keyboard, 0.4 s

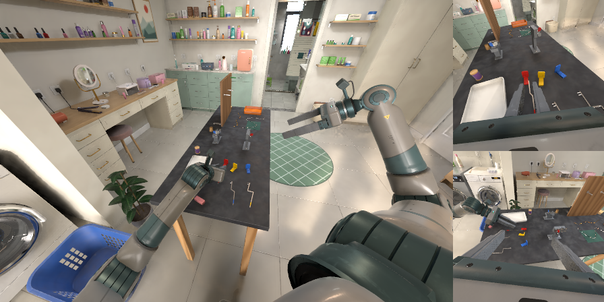R 250 297 538, -75 56 33, 44 6 90, 128. L -27 523 548, 30 56 77, 93 0 -36, 22. Camera 581, 0 61 79, 100 0 0

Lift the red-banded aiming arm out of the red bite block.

L> d8 f27 w22 k1 q1 x4
